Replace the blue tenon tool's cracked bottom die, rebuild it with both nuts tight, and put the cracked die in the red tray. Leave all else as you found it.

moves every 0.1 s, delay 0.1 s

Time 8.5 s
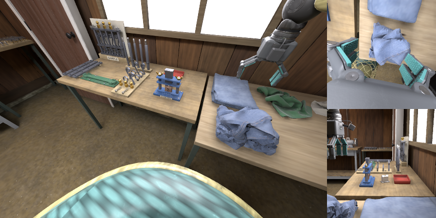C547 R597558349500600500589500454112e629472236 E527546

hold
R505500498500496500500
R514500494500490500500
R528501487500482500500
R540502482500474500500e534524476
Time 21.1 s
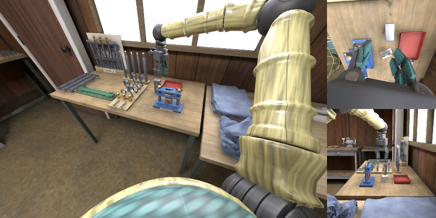C542 R498577425499600501567500574062e589498349 E479542

R528495460499536500500
R529495461499536500500e528481467
R529495461499536500500e527483466
R528495462499535500500e524483465
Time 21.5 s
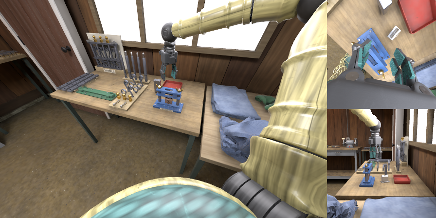C542 R510575409500600501596500530061e601489335 E479542

R527495463499534499500e522483464
R523497468499529499500e517486469
R518501475499523500500e513490476
R511506485499515500500e507494487
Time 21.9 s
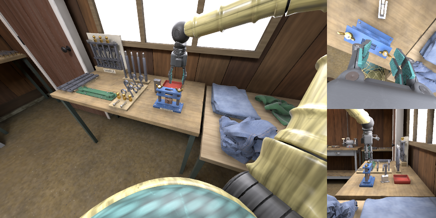C542 R522573393500600501598501481061e611483320 E479542

R504509494e501498497
R500508499500501499500e498501502
hold
R500500499
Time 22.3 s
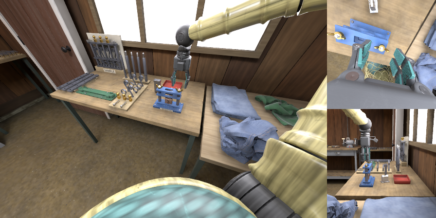C542 R525576389500600500595500468061e613481317 E479542

hold
hold
hold
hold
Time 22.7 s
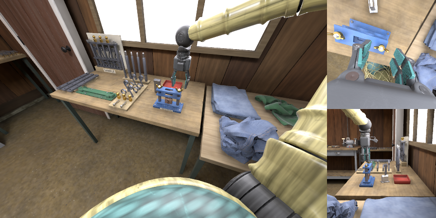C542 R525576389500600500595500468061e613481317 E479542

R499500501
hold
hold
hold
hold
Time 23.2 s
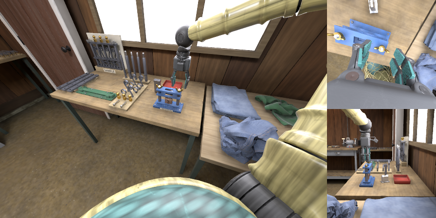C542 R525576390500600500595500468061e613481317 E479542

hold
R500507500
R500515500
R500519500500501500500
R500517500
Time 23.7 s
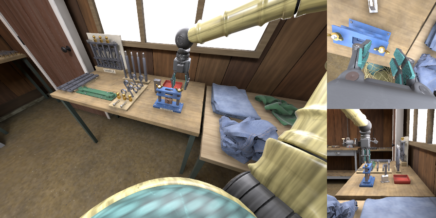C542 R525579390500600500595500468061e612482318 E479542

R500512499e500504506
R500508499500500500460e501504505
R500504500500500500460
R499501500500500500460
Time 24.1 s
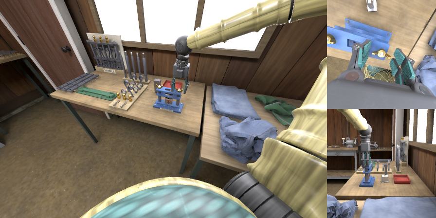C542 R525586390500600500594500467061e612483320 E479542

R499499499500500500460
R500499499500500500484
hold
R499499500500498500500
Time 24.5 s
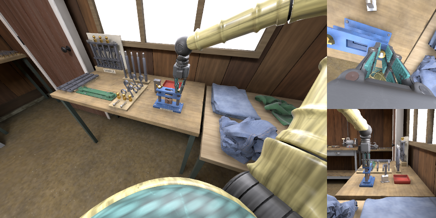C542 R525586390500600500594500467015e612483320 E479542

R499499500500488500500
R499499500500478500500e511513506
R499499500500473500500
R499499500500470500500
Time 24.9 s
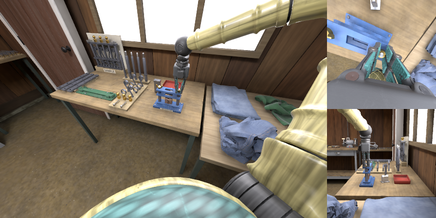C542 R525586390500600500598500482016e614486322 E479542

R499499500500463500500e516520509
R499499500500457500500
R499499500500455501500e516523510
R499499500500455501500
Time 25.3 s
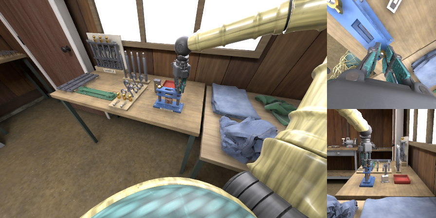C542 R525586389501600500594499534016e619493325 E479542

R499499500500456500500e513522509
R499499500500456500500
R499499500500455500500
R499499500500458500540e509517507
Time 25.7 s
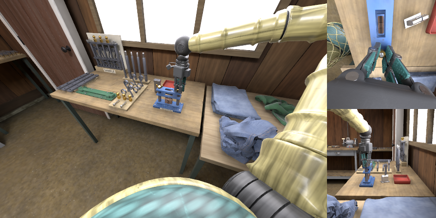C542 R525586389500600500553500585016e625502329 E479542

R499499500500474500540
R500500500499491500540
R500500500500499500525
hold
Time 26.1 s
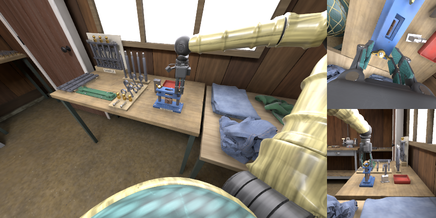C542 R525586390500600500516500599058e627506331 E479542

hold
hold
R499500499
hold
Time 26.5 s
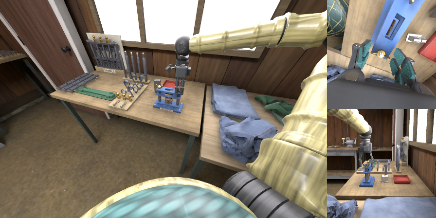C542 R525586390500600500516500599061e627506330 E479542

hold
hold
R516499496
R529498492
R522497487
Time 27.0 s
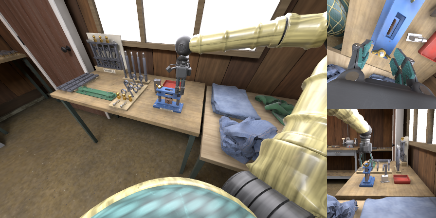C542 R528586389501600500516500599061e630507329 E479542

R502499485
R480499493
R466498502e472485516
R460499505
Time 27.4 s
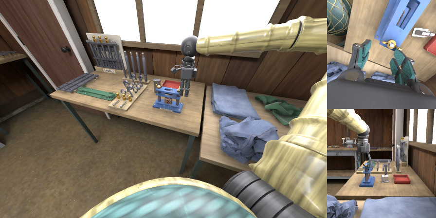C542 R529585384500600501516499599062e632508326 E479542

R462500503
R473500494
R482499484
R493499478500500501500e504499496
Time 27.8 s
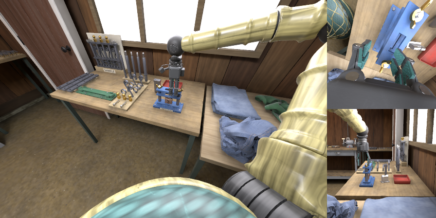C542 R515585385501600500516500599061e619501332 E479542

R505499477e515505492
R521499482
R532499488
R537500492
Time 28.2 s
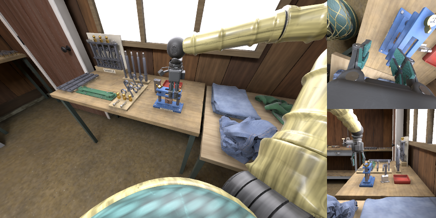C542 R517585377500600501516499599062e625502329 E479542

R536500497e534524484
R528500506
R518499516
R505500522
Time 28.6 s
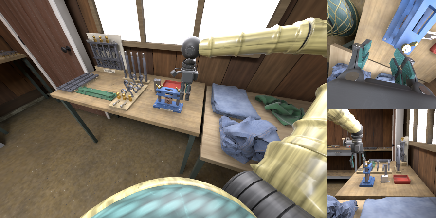C542 R531585376499600500516500599061e638511322 E479542

R494500522
R480500518
R467499512e469482519
R461499507e466483520
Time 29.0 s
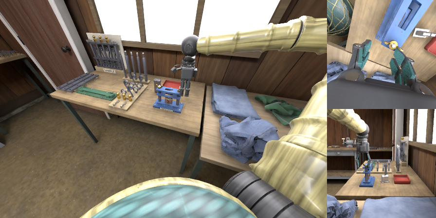C542 R530585384500600500516500599061e633508326 E479542

R462499502
R472500493
R482499484
R494499478
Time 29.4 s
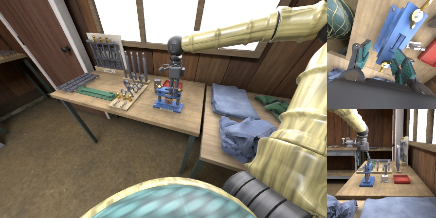C542 R515585385501600500516500599061e620501333 E479542

R505499477
R519499481e526512487
R532499487
R539500493
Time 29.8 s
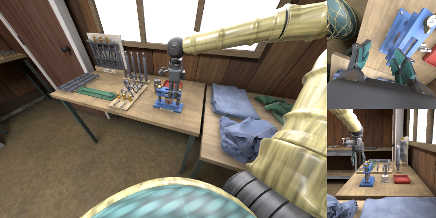C542 R517584377500600501516499599062e625502329 E479542

R537500497
R527500506
R517500516
R505500522e497503507
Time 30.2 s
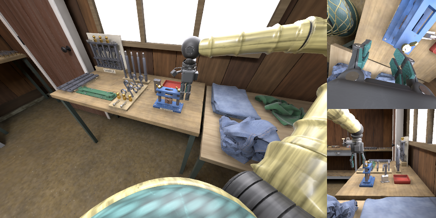C542 R531584376499600500516500599061e638510322 E479542

R494500522
R480500518
R468499512
R461499506
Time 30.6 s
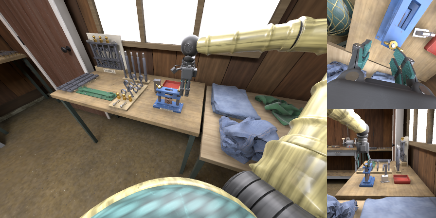C542 R530585384500600500516500599061e633508326 E479542

R461499502e467484517
R471500493
R482499484
R495499478
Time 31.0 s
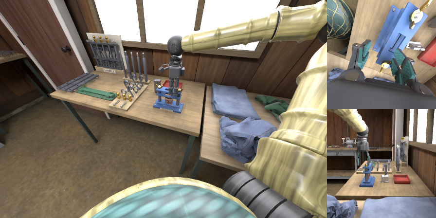C542 R515585385501600500516500599061e620501333 E479542

R505499476
R519499482
R532499488e534519484
R538500492e538525483
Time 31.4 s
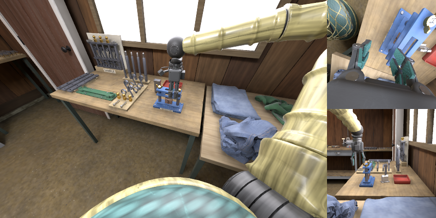C542 R517584377500600501516499599061e624501329 E479542

R537500497
R528500507
R517499516
R505500522
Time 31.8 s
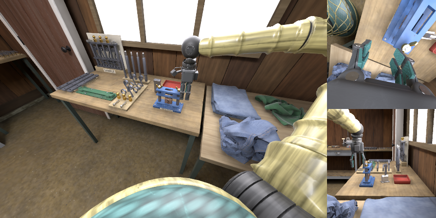C542 R531584376499600500516500599061e638510322 E479542

R495500522
R480500518e477488516
R467499512e469484519
R461500507e465481519
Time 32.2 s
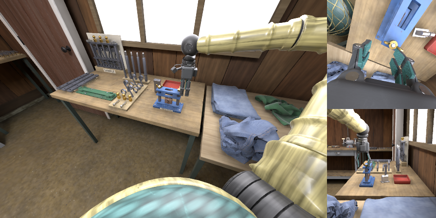C542 R530584384500600500516500599061e633508326 E479542

R462499502e467482516
R471499493
R482499484
R494499478
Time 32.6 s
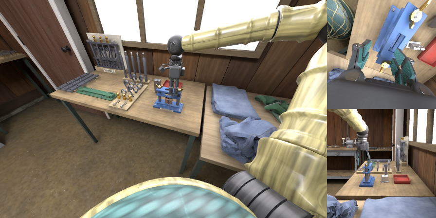C542 R515584385501600500516500599061e620501332 E479542

R505499477
R520499481e526511487
R532500487e535519484
R538500493e537522482
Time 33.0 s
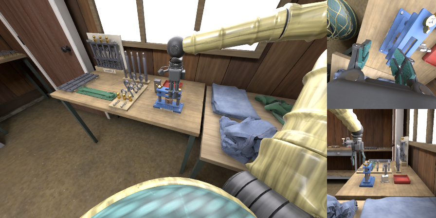C542 R517584377500600501516499599062e625501329 E479542

R537499498e534523483
R527500506
R517500516
R503500523
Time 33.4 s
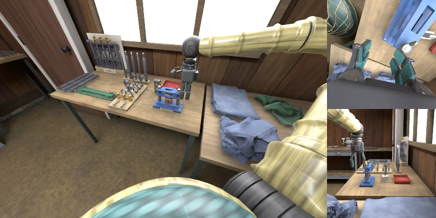C542 R531584376499600501516500599061e638510322 E479542

R493500525
R492499522
R494499517
R487500512e486495511
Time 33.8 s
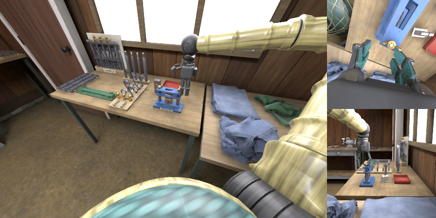C542 R531584385500600500516500599061e634508325 E479542

R478500509
R483500504
R493499500
hold
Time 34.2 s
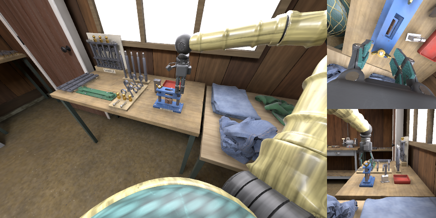C542 R525584390501600500516500599061e627505330 E479542

hold
R499500500500499500500
R500500499500496500500
R500501500500494500500
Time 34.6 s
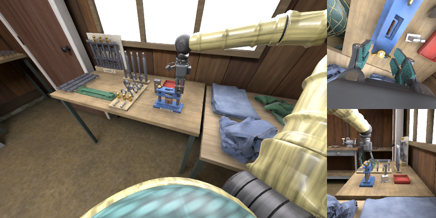C542 R525584390500600500516500599061e627505330 E479542

hold
hold
hold
R500500499500500500460
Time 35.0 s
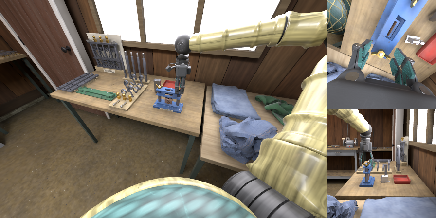C542 R525584390500600500510500599061e627506330 E479542

R500500499500500500460
R500500500500500500460
R499499500500500500471
hold
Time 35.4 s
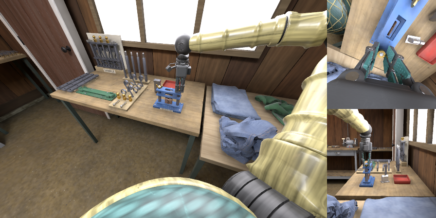C542 R525584390500600500510500599021e627506330 E479542

hold
R500499500500496500500
R500498500500488500500
R499496500500487500500
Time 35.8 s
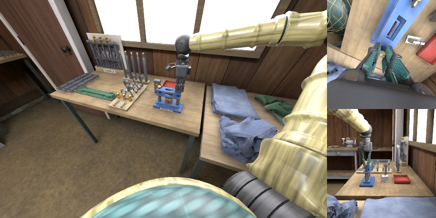C542 R525584390500600500508500600015e627506330 E479542

R499495500500493500500
R499494499
R500494500
R500494500e502502500
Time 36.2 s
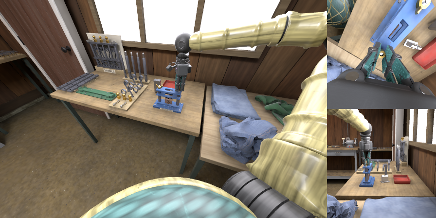C542 R525583390500600500496500600015e627506330 E479542

R499495500
R499496500
R500495499
R500495499
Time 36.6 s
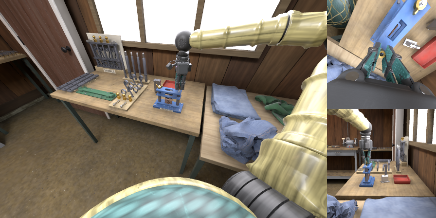C542 R525581390500600500496500600015e628507330 E479542

hold
hold
hold
R502495493500502500500
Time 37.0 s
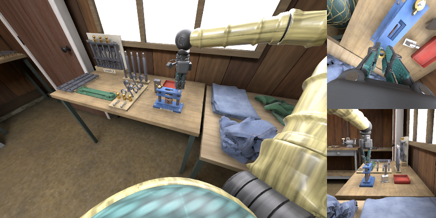C542 R525580390500600500496500600015e628506330 E479542

R505493484500505500500
R509498470500509500500
R513507457500513500500e526512481
R516512451500516500500e535532486
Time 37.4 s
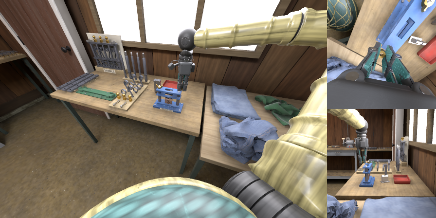C542 R528579380500600500506500600015e632506326 E479542

R517515451499516500500e538550494
R514524457499514500500e533556500
R511535464499511500500e525547500
R507544477499507500500e514531501
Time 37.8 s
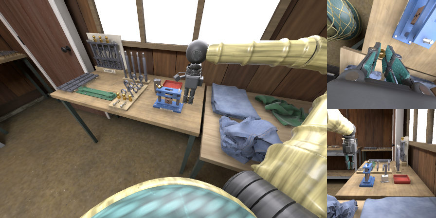C542 R534587361500600501528499596015e647524322 E479542

R503550488499504500500e506521504
R501552496e501517507
R500549499e499513508
R500538499e498510507
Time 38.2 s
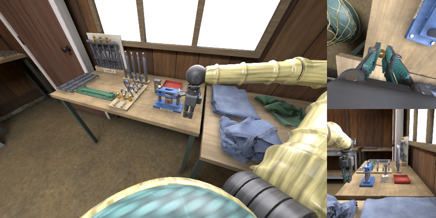C542 R536609356500600499533500595015e650535323 E479542

R499526499e500508505
R499516499e498505504
R500510500e499503502
hold
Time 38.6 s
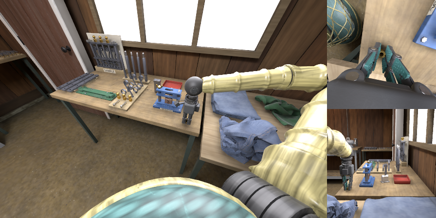C542 R536620356500600500532500595015e650538326 E479542

hold
hold
R499501500
R499503500
R500500500
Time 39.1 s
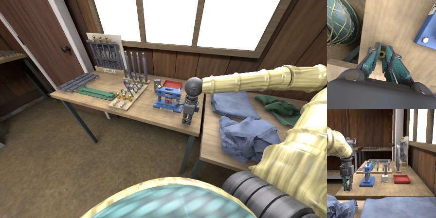C542 R536620356500600500532500595015e650538326 E479542

hold
hold
hold
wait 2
R499500499500500500540
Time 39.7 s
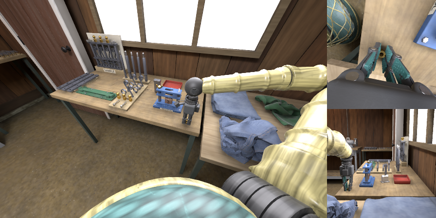C542 R536620356500600500532500595015e650539326 E479542

R499500499500500500540
R499500500500500500540
R500499500500500500535
R500499500
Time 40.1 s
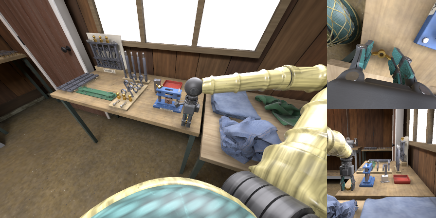C542 R536620356500600500532500595056e650538326 E479542

hold
R499496500
R499485500
R499471500
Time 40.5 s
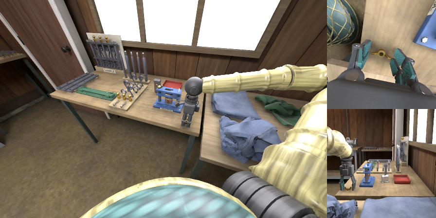C542 R536619356500600500532500595062e650538326 E479542

R499457499
R499449499e501487491
R500446500e499486492
R498447502500502499500e496481494
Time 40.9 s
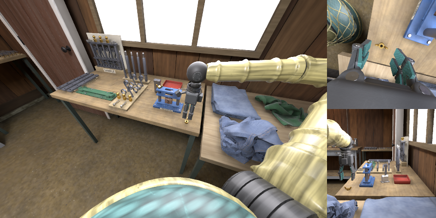C542 R536600356499600500532500595062e651534322 E479542

R492448507500507499500e489472498
R485455514500515500500
R476469524500525500500
R470485531499532500500
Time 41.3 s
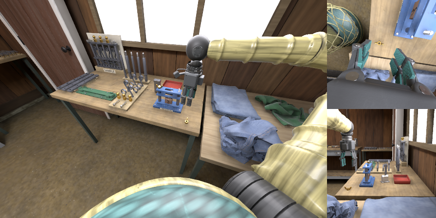C542 R531580361499600501547500588062e647523321 E479542

R466493535500535500500e458461518
R467495534500535500500e458467518
R468495533501535500500e457469516
R467496534501536500500e456471515
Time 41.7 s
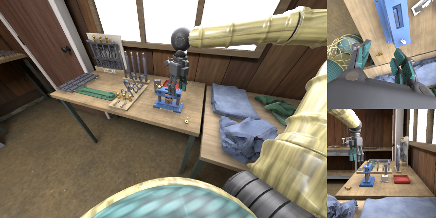C542 R518576375500600499585500553062e629506328 E479542

R466496534501536500500e454474514
R467496534501535500500e454477513
R468496533501535500500e455479512
R470496531501533501500e457482510
